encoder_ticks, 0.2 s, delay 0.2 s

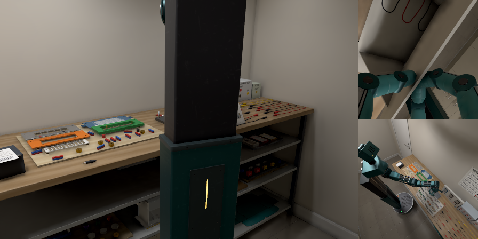R joints 33 62 49 10 -102 133, 524 -325 256, -43 -13 -89, -86 -26 45, 0, tips 0 -12 149, 6 3 146, -6 4 146. Torso joints 787. Base. Camera -875 385 503, 88 -37 -29, -38 -93 2
2424,2755,2602,2167,888,3562,0,0,-12,149,6,3,146,-6,4,146,787,0,0,2048

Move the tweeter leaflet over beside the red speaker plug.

2424,2757,2601,2167,888,3562,24,0,14,132,-20,-12,123,20,-12,123,788,0,0,2048
